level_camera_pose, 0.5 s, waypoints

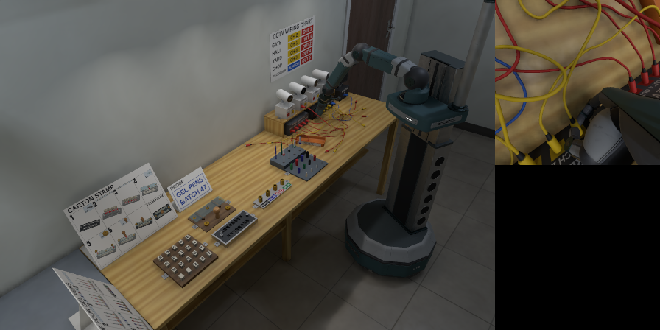R 417 1213 2209, 9 63 77, -51 69 -51, 1, tips 20 36 106, 19 58 109, 7 45 63. Base. Camera 1243, -4 59 81, 100 6 0
R604803802509563577449569449001t500500500i500500500m500500500 B500500500

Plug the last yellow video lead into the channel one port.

R603802804510563577448569450000t501515491i504482488 B500500499
